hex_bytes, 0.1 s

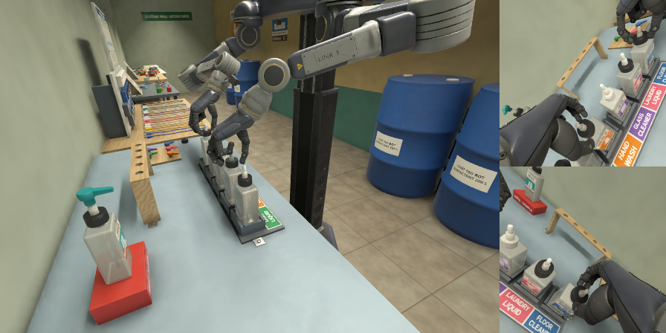R -170 266 800, 0 100 -1, -87 0 -49, 27, tips 15 25 124, 24 67 125, 6 68 124, -10 43 56, -22 42 51. L -61 267 553, 1 100 0, 100 -1 -5, 41, tips 15 -19 124, 24 -75 126, 6 -75 125, -10 -40 66, -22 -39 59. Base. Camera 1222, -2 46 89, 100 5 0

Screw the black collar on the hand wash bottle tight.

8078008027FE80B798AFE7FD7EC8008008118008058178018008008008008008008048018047FC803637934800800800800800800800800800800800800800800800800800800
